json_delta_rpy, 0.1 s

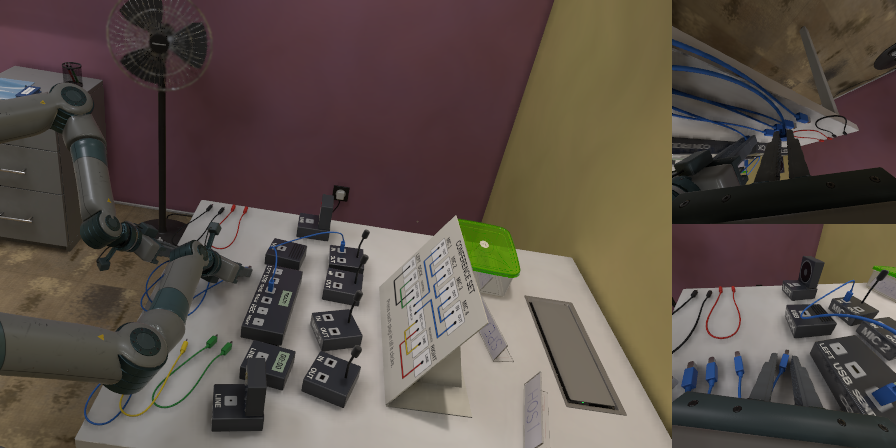R 822 150 17, 70 43 -57, 52 -85 0, 25. L 675 219 49, 78 25 -57, -30 95 0, 11. Base. Camera 318 -1020 949, 48 72 -51, 87 -47 15

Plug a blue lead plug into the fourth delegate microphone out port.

{"right": {"position": {"x": -0.4, "y": 0.2, "z": 0.0}}, "left": {"grip": 0.00}}
